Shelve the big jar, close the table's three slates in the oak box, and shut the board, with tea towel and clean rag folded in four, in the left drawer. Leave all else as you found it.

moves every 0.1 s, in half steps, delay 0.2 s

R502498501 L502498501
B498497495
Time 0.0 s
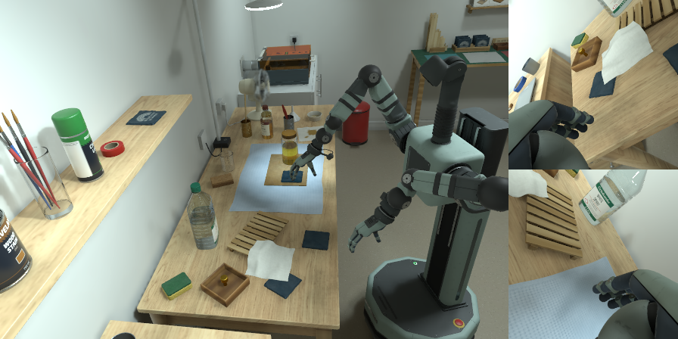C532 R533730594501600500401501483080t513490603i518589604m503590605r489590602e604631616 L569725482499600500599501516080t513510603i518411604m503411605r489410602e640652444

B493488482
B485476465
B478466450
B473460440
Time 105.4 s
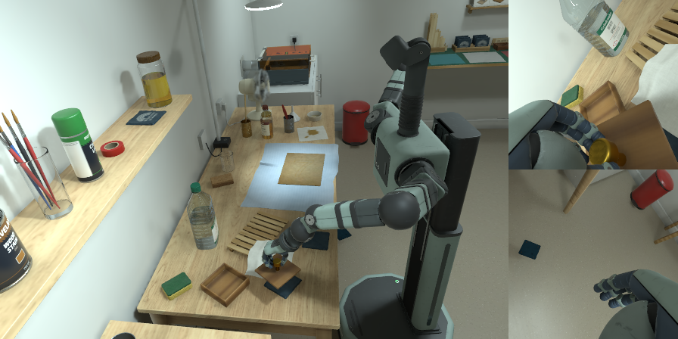C532 R656761669495593463513537592080t512488602i518591603m503591604r489591601e648642642 L495722466501600500592500461020t513477604i517443605m504445604r490448602e570640424

hold
hold
hold
Rt509504502i500504499m500502500
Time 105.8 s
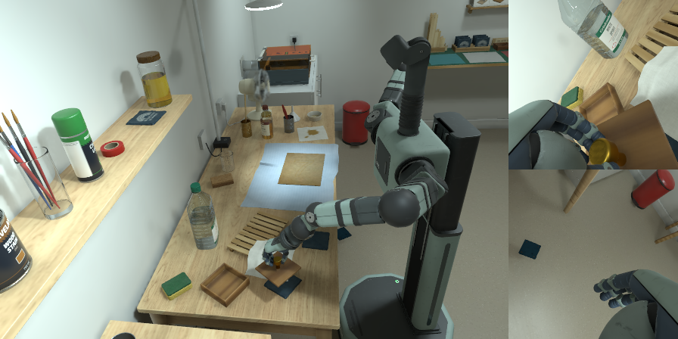C532 R656761670495593463513537592080t512488602i518591603m503591604r489591601e648642642 L495721467500600500592500461020t513477604i517443605m504445604r490448602e570640424

Rt537528500i502512494m500510498r500505498
Rt551555487i503519488m500521495r499512495
Rt540576469i504524481m500526490r497522488
Rt503578460i503519484m500527484r496525483
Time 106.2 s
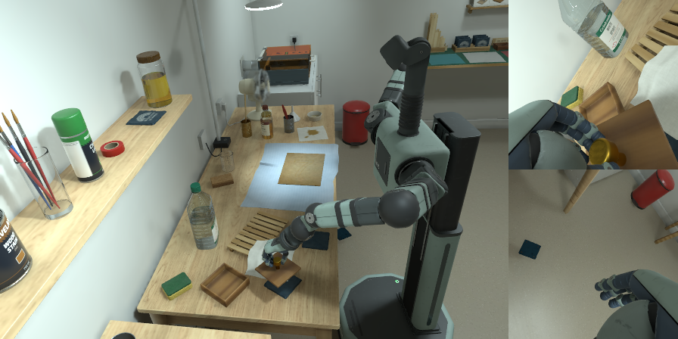C532 R656761670495593463513537592080t534499605i518597601m503597604r489593601e648642642 L495721467500600500592500461020t513477604i517443605m504445604r490448602e570640424

Ri502512489m500514490
Rt481528483m500509492
Rt489508496i501504496m500505495r500504496
Rt495503499i500501498
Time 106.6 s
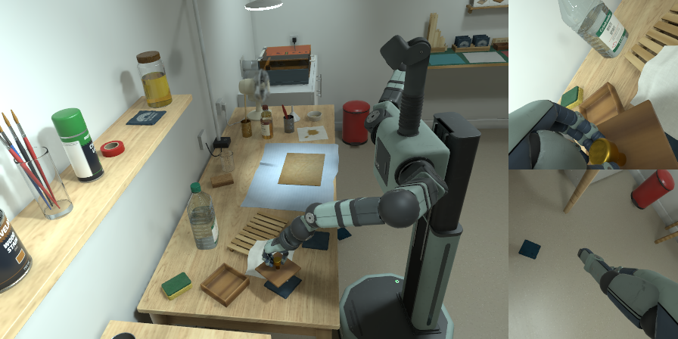C532 R656761670495593463513537592025t555582565i522616587m503625590r485619584e648642642 L495721467500600500592500461020t513477604i517443605m504445604r490448602e570640424

R492496503502494501500r500501499 L502500505t500482494m500504499
R479492508505488503500i500501498 L500500513
R460486514508482502500i501503496 L499502521
R448482520513474502500 L497502530
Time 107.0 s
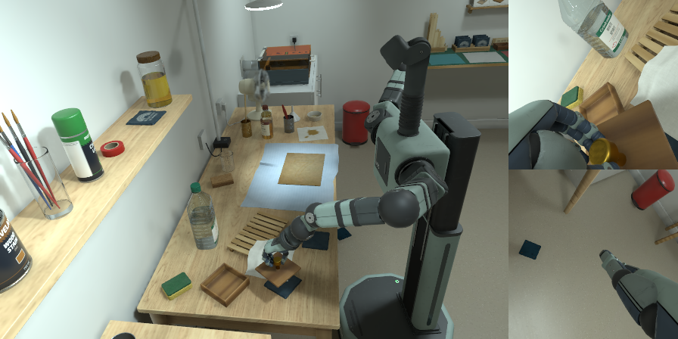C532 R655761670495593464510536593023t547587563i522617585m503629585r485622582e647641642 L495722468500600500592500461020t512477604i517443605m504444604r490448602e569640425

R443480521514470502500 L495504533
R442480523513470504500 L496504531t503482494
R443480521512470503500 L496502531
R443480521512470503500 L498502532
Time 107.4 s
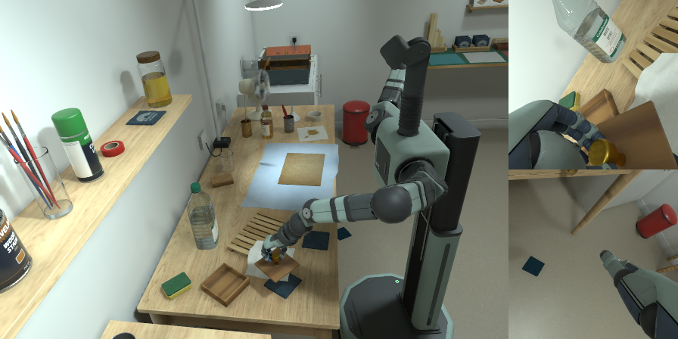C532 R644757675500596472491528596025t547587563i523620581m503629585r485622582e644638642 L494723475501600500592499461020t511477604i517443605m504444605r490448602e565639429

R443480521513470504500 L498504532
R443480521513470504500 L498504532
R443480521513470504500 L498502532
R441480521512470503500 L498502532
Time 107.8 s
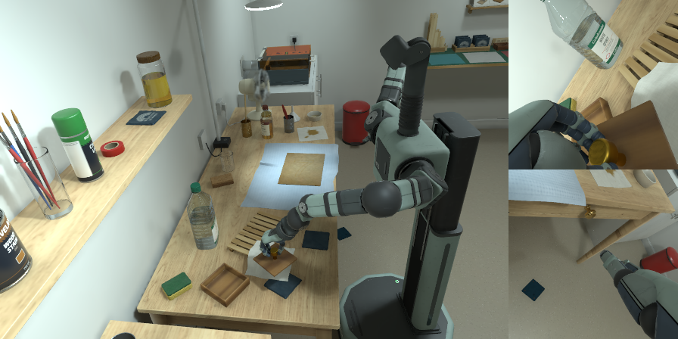C532 R631753681504598482469518593025t547587563i523620581m503629585r485622582e641636643 L493724482500600500592500461020t512477604i517443605m504444605r490448602e560638433

R440482509512472503500 L496504531
R436486494511470505500 L497504530
R432490476508470506500 L499504530
R428494461505468507500 L498502532
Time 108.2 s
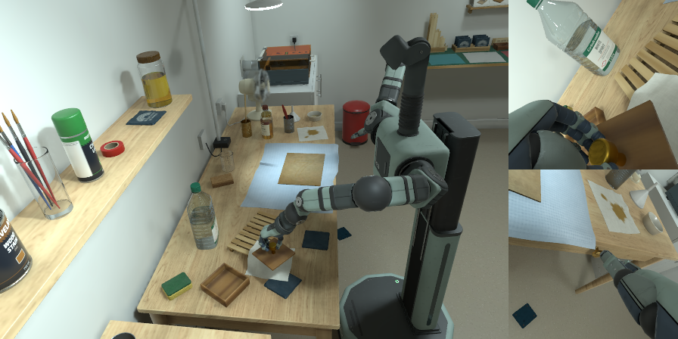C532 R617749684504600492449509585025t547587563i523620581m503629585r485622582e639635644 L492725489500600500592500461020t512477604i517443605m504444605r490448602e556638439

R427496454505468507500 L496502531
R426498451505468509500 L496504531
R424496450503470508500 L498504532
R424496450504470506500 L499502530e484504524
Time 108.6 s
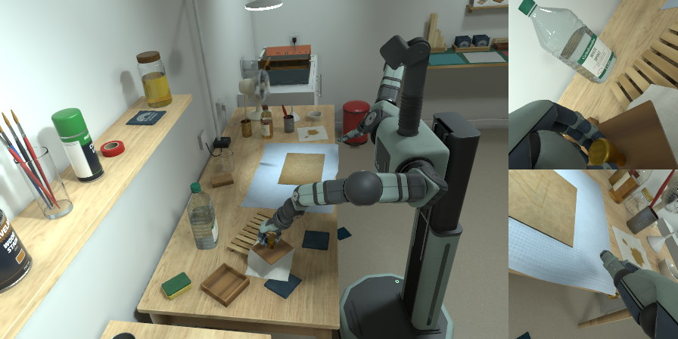C532 R601748676501600497429503571025t547587563i523620581m503629585r485622582e637636645 L491726497500600500592500461020t512477604i517443605m504444605r490448602e552638444

R426496451504468506500 L497504530e482510523
R426496451505468509500 L496504531t504482494
R425498453505468509500 L496502531
R425498453503468508500 L498502532
